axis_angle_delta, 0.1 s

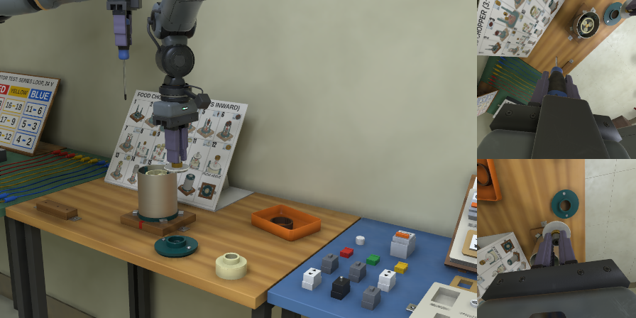R 422 -166 202, 0 0 -100, -93 -37 0, 14. L 425 116 433, 0 0 -100, -63 -77 0, 30. Base. Camera -109 -1184 514, 54 80 -27, 83 -56 1

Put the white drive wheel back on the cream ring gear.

right position: 0.4 5.0 0.0; rotation: 1.00 -0.03 0.00 0.5; gripper: 0.0
left position: 0.0 0.0 0.1; rotation: -0.87 -0.50 -0.03 0.1; gripper: 0.1
base: 0.0 0.0 0.0
